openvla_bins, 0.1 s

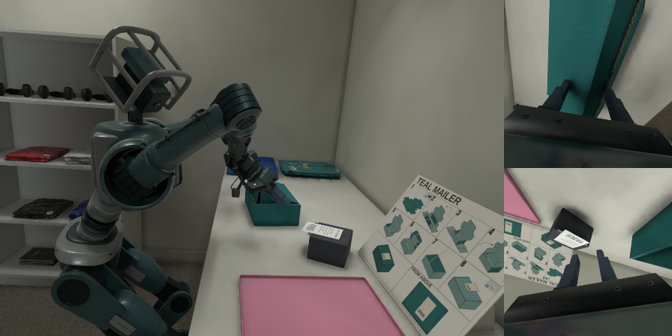R 100 106 1052, 71 69 16, -36 16 92, 32. L 13 59 1309, 43 85 31, -89 46 -2, 66. Base. Camera 502, 7 -97 -25

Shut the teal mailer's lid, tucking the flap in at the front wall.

130 130 128 115 123 129 75 127 128 128 125 124 141 164 128 128 128
